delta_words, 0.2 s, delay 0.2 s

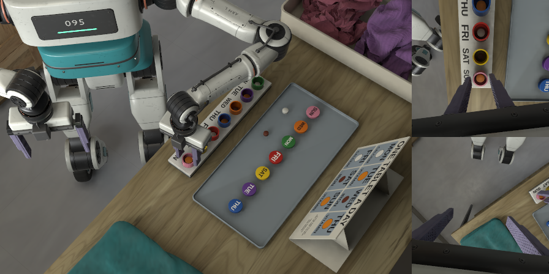R -387 1279 677, 0 100 0, 99 0 11, 128. L -92 1511 770, 0 100 0, 87 0 -49, 43. Base. Camera 1562, -3 88 48, 100 3 0

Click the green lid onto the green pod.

L right 0 tipaway 0 open 13 B500500500
